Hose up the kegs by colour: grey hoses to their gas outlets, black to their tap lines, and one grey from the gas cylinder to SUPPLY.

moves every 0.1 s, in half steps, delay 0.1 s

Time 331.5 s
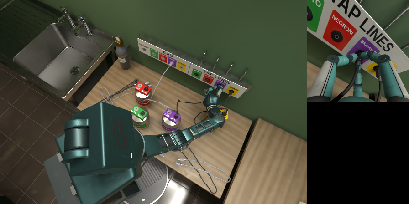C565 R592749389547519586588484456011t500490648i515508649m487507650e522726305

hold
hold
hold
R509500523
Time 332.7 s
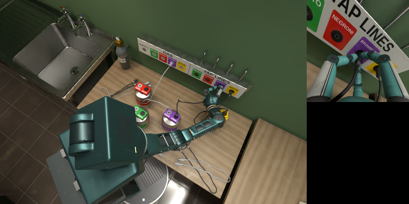C565 R592749389547519586588483456011t500490648i515508650m488507650e520728304

Rt500530477i460477461m541476458
Rt500533472i457475454m544475450
hold
R497500496t500527480i464479468m537479466
R500500498t500510494i486492492m515491491
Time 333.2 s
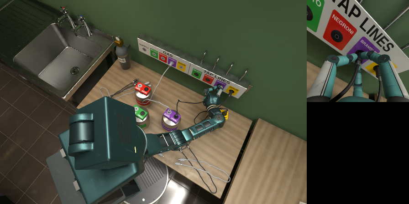C565 R592749389547519586588483456011t500490649i515508650m487507650e520728304

R500500502t500499500i500500501m500500501
Rt500499500i501500500m499500500
Rt500499500i501501500m499500500
Rt500499499i501501499m499500499
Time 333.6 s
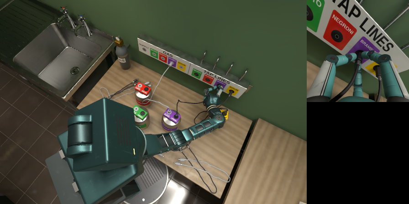C565 R592749389547519586588483456016t500487649i516509651m485509651e521728304

R500500498t500493500i505503500m495503499
R493498487t500487502i508505501m492505500
R487496476t500489503i507504502m492504501
R484492471i503502502
